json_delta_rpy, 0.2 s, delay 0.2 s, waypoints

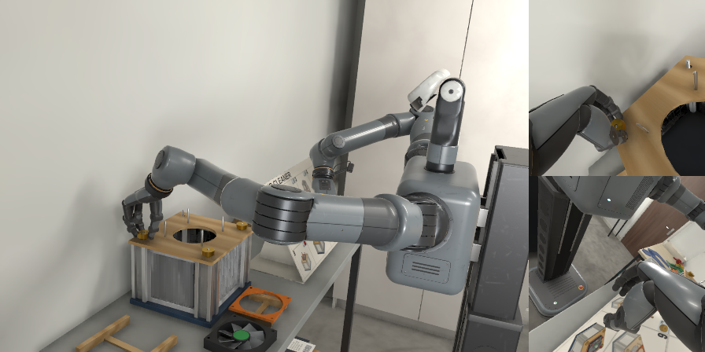R 337 -195 135, 0 0 -100, -34 94 0, 44, tips 17 16 123, 26 77 124, 6 77 124, -13 40 66. L 699 214 195, 0 0 -100, -98 19 0, 20, tips 18 -29 124, 25 -64 124, 6 -66 125, -13 -40 60. Base. Camera 61 1182 697, 32 -90 -29, -94 -35 6

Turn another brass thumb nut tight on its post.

{"right": {"position": {"x": -0.5, "y": -0.2, "z": 0.8}, "rotation": {"roll": -0.1, "pitch": -0.2, "yaw": 0.2}, "grip": 0.47, "thumb": {"thumb_x": -0.7, "thumb_y": 0.1, "thumb_z": 0.0}, "index": {"index_x": 0.4, "index_y": 0.8, "index_z": -0.1}, "middle": {"middle_x": 0.0, "middle_y": 0.1, "middle_z": 0.0}, "ring": {"ring_x": -0.2, "ring_y": 0.2, "ring_z": -0.7}}, "left": {"position": {"x": 0.7, "y": 2.8, "z": 0.9}, "rotation": {"roll": 0.0, "pitch": -0.3, "yaw": -41.9}, "grip": 0.06, "thumb": {"thumb_x": 0.4, "thumb_y": -11.4, "thumb_z": -2.8}, "index": {"index_x": 0.0, "index_y": 5.9, "index_z": -1.1}, "middle": {"middle_x": 0.0, "middle_y": 5.1, "middle_z": -1.7}, "ring": {"ring_x": 0.0, "ring_y": -0.5, "ring_z": -1.2}}}
